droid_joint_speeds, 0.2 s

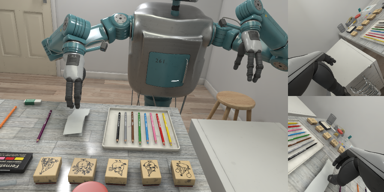R joints 72 60 -32 110 57 -85 32, 613 -344 76, 2 0 -100, 100 2 2, 30, tips 15 24 124, 21 69 126, 4 69 126. L joints 97 45 -43 132 67 -116 67, 510 200 167, 0 0 -100, -100 0 0, 96, tips 15 12 123, 21 -106 124, 4 -106 125. Torso joints 91. Camera 1203 -201 380, -90 9 -42, 5 99 9

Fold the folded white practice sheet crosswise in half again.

[0.00, 0.00, 0.00, 0.00, 0.00, 0.00, 0.00, 0.42, -0.004, -0.058, 0.000, 0.000, 0.051, 0.000, 0.000, 0.036, 0.000, 0.00, 0.00, 0.00, 0.00, 0.00, 0.00, 0.00, 0.00, 0.000, 0.000, 0.000, 0.000, 0.000, 0.000, 0.000, 0.000, 0.000, 0.000]
